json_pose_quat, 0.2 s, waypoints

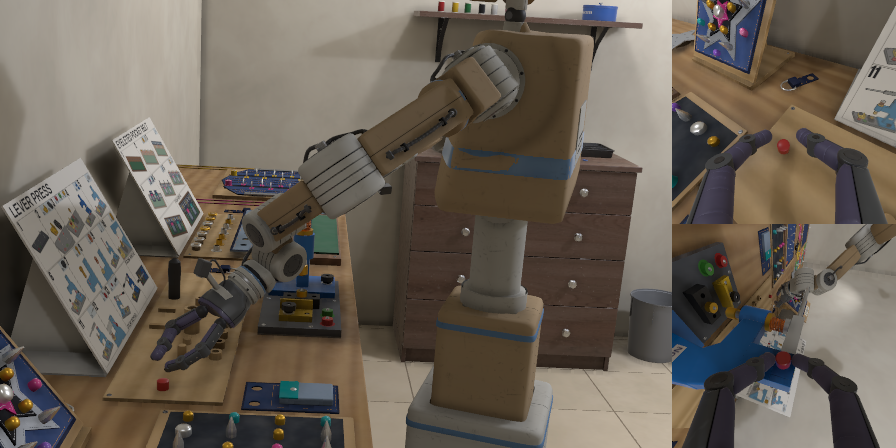R 352 42 206, 26 94 -21, -10 24 97, 18, tips 0 -18 146, 0 17 146. L 410 534 48, 47 67 -57, 82 -57 1, 27, tips 0 22 146, 0 -21 147. Base. Camera -182 1578 562, 30 -92 -24, -95 -32 5
{"right": {"position": [0.352, 0.042, 0.206], "rotation": [0.133, 0.043, 0.777, 0.614], "gripper": 0.018, "thumb": [0.000, -0.018, 0.146], "index": [0.000, 0.017, 0.146]}, "left": {"position": [0.410, 0.534, 0.048], "rotation": [0.212, -0.784, -0.414, -0.411], "gripper": 0.027, "thumb": [0.000, 0.022, 0.146], "index": [0.000, -0.021, 0.147]}, "base": [0.000, 0.000, 0.000]}

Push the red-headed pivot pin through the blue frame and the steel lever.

{"right": {"position": [0.344, 0.040, 0.207], "rotation": [0.133, 0.046, 0.777, 0.614], "gripper": 0.028, "thumb": [0.000, -0.022, 0.145], "index": [0.000, 0.022, 0.146]}, "left": {"index": [0.000, -0.022, 0.146]}}
